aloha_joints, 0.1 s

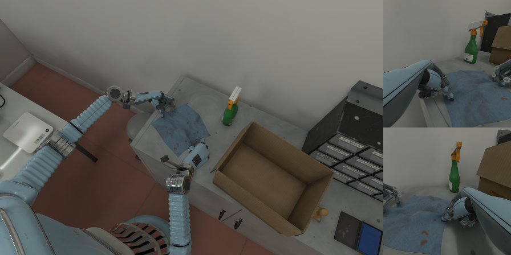R joints 14 13 -23 109 -9 -58 75, 564 -48 14, 26 58 -77, 92 -39 2, 0, tips 19 80 126, 18 94 128, 7 70 80, -10 65 58, -22 62 51. L joints 42 36 -21 60 94 -53 -16, 640 133 28, -25 -57 -78, -91 42 -1, 12, tips 17 -63 127, 16 -113 128, 7 -70 82, -10 -63 72, -20 -60 63. Torso joints 452. Camera 251 -236 927, 37 23 -90, 49 -87 -2
[0.725, 0.630, -0.362, 1.041, 1.637, -0.927, -0.279, 0.11, 0.017, -0.063, 0.127, 0.016, -0.113, 0.128, 0.007, -0.070, 0.082, -0.010, -0.063, 0.072, -0.020, -0.060, 0.063, 0.244, 0.220, -0.403, 1.903, -0.152, -1.020, 1.309, 0.00, 0.019, 0.080, 0.126, 0.018, 0.094, 0.128, 0.007, 0.070, 0.080, -0.010, 0.065, 0.058, -0.022, 0.062, 0.051, 0.452]

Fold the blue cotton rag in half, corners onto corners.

[0.757, 0.603, -0.357, 0.947, 1.659, -0.956, -0.364, 0.07, 0.016, -0.065, 0.126, 0.016, -0.112, 0.128, 0.007, -0.069, 0.081, -0.010, -0.063, 0.071, -0.020, -0.060, 0.063, 0.244, 0.219, -0.404, 1.897, -0.153, -1.019, 1.308, 0.00, 0.019, 0.101, 0.117, 0.023, 0.067, 0.115, 0.007, 0.069, 0.076, -0.010, 0.064, 0.058, -0.021, 0.062, 0.052, 0.452]
